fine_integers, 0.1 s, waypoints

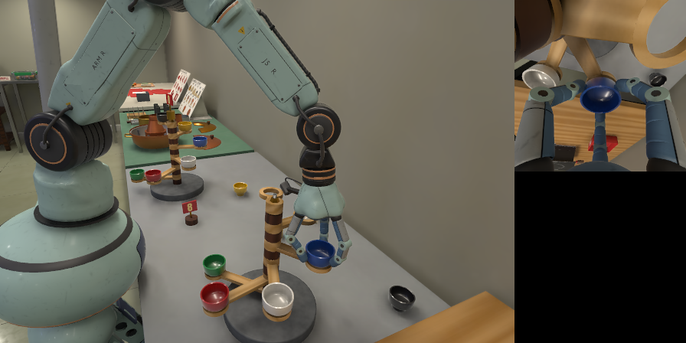R 397 -333 211, 4 -15 -99, 96 -27 8, 50, tips 0 -33 146, 30 17 146, -28 16 146. Base. Camera 73 -714 595, 40 83 -40, 91 -42 2
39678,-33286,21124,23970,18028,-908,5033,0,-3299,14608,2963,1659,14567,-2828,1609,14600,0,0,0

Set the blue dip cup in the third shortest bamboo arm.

39682,-33258,20888,23964,18027,-904,3571,0,-2316,14326,1702,939,14102,-1635,991,14240,18,-38,8
